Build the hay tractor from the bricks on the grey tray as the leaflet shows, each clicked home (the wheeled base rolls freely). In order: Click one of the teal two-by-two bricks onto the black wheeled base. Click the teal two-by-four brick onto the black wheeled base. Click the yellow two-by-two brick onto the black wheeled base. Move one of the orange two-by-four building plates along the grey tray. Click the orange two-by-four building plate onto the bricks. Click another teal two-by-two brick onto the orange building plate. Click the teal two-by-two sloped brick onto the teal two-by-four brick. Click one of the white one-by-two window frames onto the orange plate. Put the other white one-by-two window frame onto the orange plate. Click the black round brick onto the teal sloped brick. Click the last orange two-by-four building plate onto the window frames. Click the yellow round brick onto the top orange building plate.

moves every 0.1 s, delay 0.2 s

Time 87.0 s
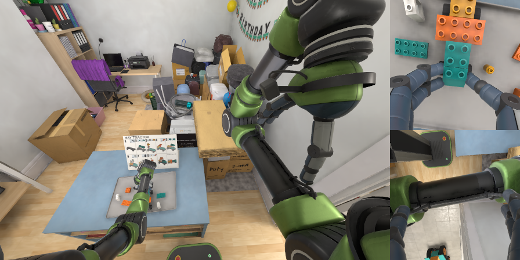C545 R547548294500600500492500600126t500425646i512574647m488574647e541574338 L416733341506598481402503481025t500521644i512478646m488478646e441651273

hold
L500503497t500486496i500513496m500513496
L500500497t500495499i500505499m500504499
L500499497t500501500i500499500m500499500
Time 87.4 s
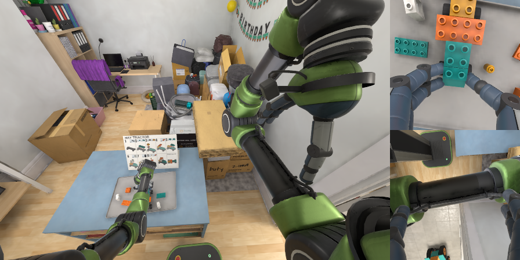C545 R547548294500600500492500600126t500425646i512574647m488574647e541574339 L416733341506598481402503481026t500521644i512479646m488478646e441651274

L500498498t500502500i500498500m500498500
L501497498t500503500i500497500m500497500
L501493498
L501483498m500499500
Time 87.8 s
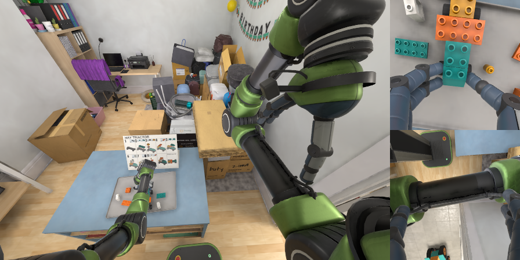C545 R547548294500600500492500600126t500425646i512574647m488574647e541574338 L417733340507598481402503481030t500523644i512476646m488476646e441651273

L504474496501499500500t500502500i500499500
L519472483505496502500i500499500m500499500
L536477467508491503500t500498501i500504500m500503500
L549489454511488505500m500504500
